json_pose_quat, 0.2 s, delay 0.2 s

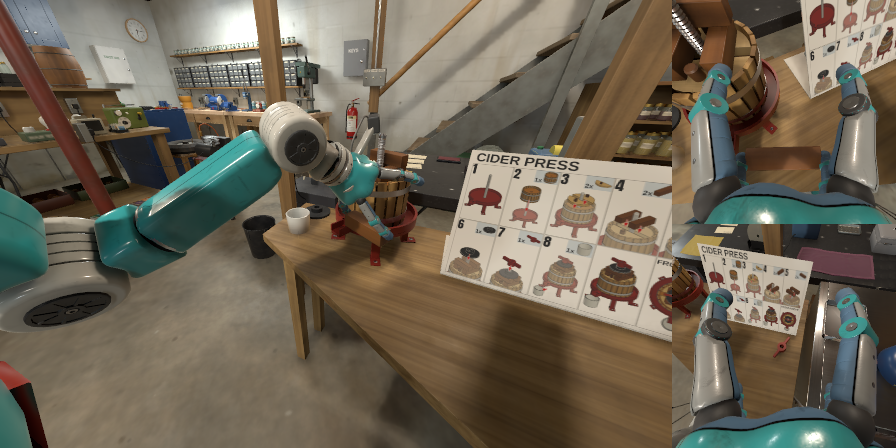R 484 -365 1106, 77 28 -57, -13 -80 -58, 126, tips 0 -72 123, 73 0 123, 0 89 114, -89 0 114. L 529 192 927, 76 -29 -58, 13 -81 57, 126, tips 0 73 123, 73 0 123, 0 -80 119, -77 0 120. Base. Head 33 30. Camera 152 49 1098, 73 47 -50, 55 -84 0
{"right": {"position": [0.484, -0.365, 1.106], "rotation": [0.251, -0.864, 0.190, -0.393], "gripper": 0.126, "thumb": [0.000, -0.072, 0.123], "index": [0.073, 0.000, 0.123], "middle": [0.000, 0.089, 0.114], "ring": [-0.089, 0.000, 0.114]}, "left": {"position": [0.529, 0.192, 0.927], "rotation": [0.245, 0.871, 0.182, 0.385], "gripper": 0.126, "thumb": [0.000, 0.073, 0.123], "index": [0.073, 0.000, 0.123], "middle": [0.000, -0.080, 0.119], "ring": [-0.077, 0.000, 0.120]}, "base": [0.000, 0.000, 0.000], "head": [0.578, 0.524]}

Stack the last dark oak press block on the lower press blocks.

{"right": {"index": [0.072, 0.000, 0.123]}, "left": {"position": [0.587, 0.221, 1.007], "rotation": [0.239, 0.868, 0.195, 0.388], "gripper": 0.124, "middle": [0.000, -0.067, 0.125], "ring": [-0.065, 0.000, 0.126]}, "head": [0.580, 0.524]}
